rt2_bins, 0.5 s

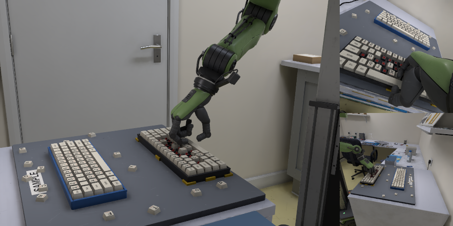R 278 -306 35, -6 14 -99, 81 -58 -13, 12, tips 17 27 106, 18 64 106, 7 43 74, -10 41 66. Base. Camera 996 179 364, -76 -59 -28, -61 79 1

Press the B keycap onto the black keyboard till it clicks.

0 129 131 128 129 128 130 210 128 128 128 128 131 129 128 128 128 128 128 128 128 128 128
